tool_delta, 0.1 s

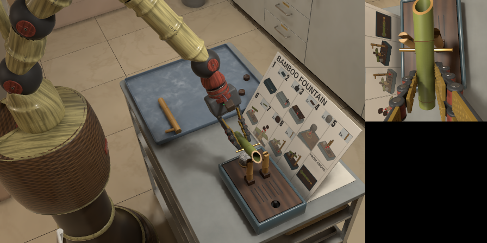R 71 958 825, 32 91 -25, -90 21 -39, 26. Base. Camera 1135, -8 72 69, 99 12 0

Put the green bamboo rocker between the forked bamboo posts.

R525492518501502491492 B500500500
